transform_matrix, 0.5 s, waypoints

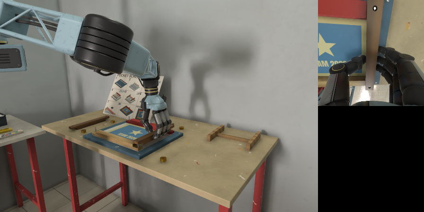R 642 -77 59, 3 -6 -100, 36 -93 7, 24, tips 0 -24 174, 30 24 178, 0 24 177, -30 23 178. Camera 168 -948 433, 48 84 -25, 86 -50 -2
matrix: 0.932 0.362 0.025 0.642 0.362 -0.930 -0.060 -0.077 0.002 0.065 -0.998 0.059; gripper: 0.024; thumb: 0.000 -0.024 0.174; index: 0.030 0.024 0.178; middle: 0.000 0.024 0.177; ring: -0.030 0.023 0.178

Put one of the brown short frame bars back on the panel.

matrix: 0.932 0.362 0.026 0.641 0.363 -0.930 -0.060 -0.077 0.003 0.066 -0.998 0.045; gripper: 0.009; thumb: 0.000 0.002 0.163; index: 0.030 0.008 0.173; middle: 0.000 0.009 0.173; ring: -0.030 0.006 0.172
